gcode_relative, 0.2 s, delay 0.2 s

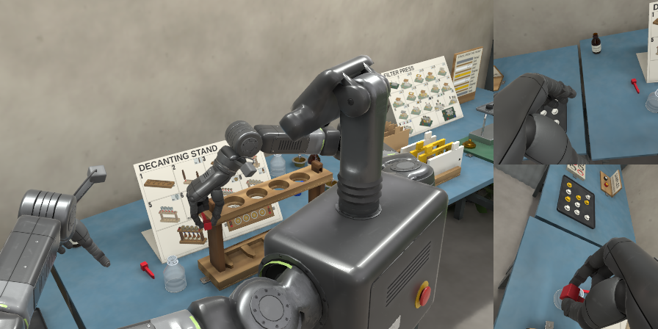R 438 -76 249, 0 0 -100, 52 85 0, 5, tips 15 32 124, 16 60 125, 7 45 62, -10 43 55, -22 42 50. L 438 231 347, 0 -42 -91, -100 -1 0, 96, tips 15 9 124, 21 -103 125, 4 -103 126, -13 -104 122, -27 -100 105. Base. Camera -323 588 910, 61 -65 -45, -74 -67 -4

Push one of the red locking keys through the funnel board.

T1 G91 G1 X-4.5 Y-23.5 Z-3.3 A0.1 B-0.1 C5.8 S0.0
T2 G91 G1 X-0.2 Y-0.4 Z0.2
